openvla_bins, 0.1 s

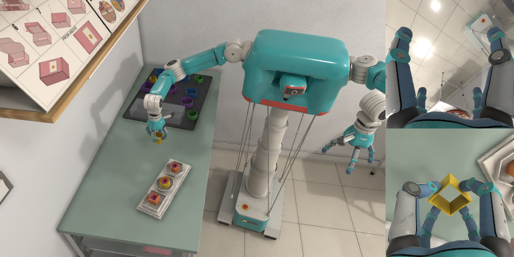R -173 38 1334, 0 72 70, -32 66 -68, 41, tips 0 -27 123, 27 0 123, 0 28 123, -28 0 123. L 528 90 928, -1 72 70, -95 -22 22, 126, tips 0 73 123, 73 0 123, 0 -73 123, -73 0 123. Base. Camera 1929, 1 -72 -69

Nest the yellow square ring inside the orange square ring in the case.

133 141 115 127 131 130 54 128 128 128 128 128 128 128 128 128 128 128 128 128 128 128 128 128 128 255 128 128 128 128 128 128 128 128 128 128 128 128 128 128 128
